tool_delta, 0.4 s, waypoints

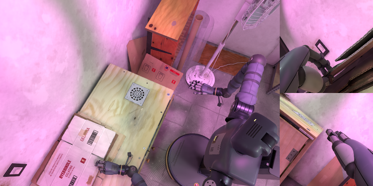R 438 1369 567, -56 81 18, -77 -59 24, 30, tips 55 104 74, 27 143 97, 5 154 102, -18 145 97, -40 123 85. L -265 1294 34, -88 48 6, 47 87 -16, 5, tips 17 -38 123, 23 -58 124, 6 -58 124, -10 -43 56, -22 -42 51. Base. Camera 2161, 0 93 38, 100 0 0

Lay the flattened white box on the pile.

R500500500500500500499t500500500i500499500m500499501r500500500l500500500 L489520473498500501521t498514501i500490501m500491501r500501503l500501503 B500500500
